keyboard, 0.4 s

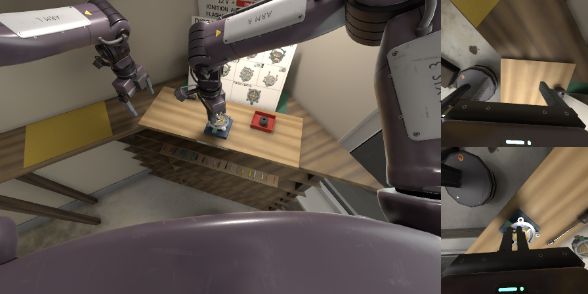R -30 481 396, 0 100 0, -49 0 87, 9. L -296 476 476, 0 100 0, 32 0 95, 110. Base. Camera 589, 0 86 50, 100 0 0

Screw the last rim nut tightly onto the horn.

R> a16 f8 w8 q16 x9
